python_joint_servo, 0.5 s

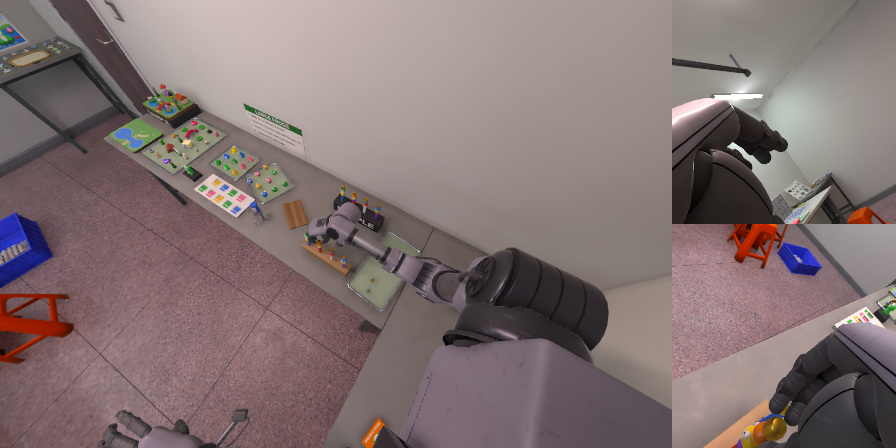R joints 0 19 94 34 -60 -26, 471 -347 162, 0 -1 -100, 92 40 0, 21, tips 15 29 124, 22 65 125, 5 65 125, -11 40 66, -27 38 59. L joints -26 8 136 136 31 -134, 443 257 383, 75 26 -61, -59 -17 -79, 96, tips 15 12 123, 26 -105 124, 5 -106 125, -16 -106 122, -40 -102 103. Torso joints 666. Base. Camera 197 -56 983, 28 -42 -87, -83 -55 0
right.servo_j([-0.005, 0.338, 1.638, 0.602, -1.039, -0.459])
right.gripper.move(0.021)
right.move_thumb(0.015, 0.029, 0.124)
right.move_index(0.022, 0.065, 0.125)
right.move_middle(0.005, 0.065, 0.125)
right.move_ring(-0.011, 0.040, 0.066)
right.move_little(-0.027, 0.038, 0.059)
left.servo_j([-0.448, 0.145, 2.376, 2.372, 0.550, -2.337])
left.gripper.move(0.096)
left.move_thumb(0.015, 0.012, 0.123)
left.move_index(0.026, -0.105, 0.124)
left.move_middle(0.005, -0.106, 0.125)
left.move_ring(-0.016, -0.106, 0.122)
left.move_little(-0.040, -0.102, 0.103)
torso.move(0.666)
base.move(0.000, 0.000, 0.000)

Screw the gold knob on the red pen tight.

right.servo_j([-0.004, 0.341, 1.637, 0.609, -1.038, -0.456])
right.gripper.move(0.011)
right.move_thumb(0.015, 0.035, 0.124)
right.move_index(0.022, 0.061, 0.125)
right.move_middle(0.005, 0.058, 0.125)
right.move_ring(-0.012, 0.040, 0.065)
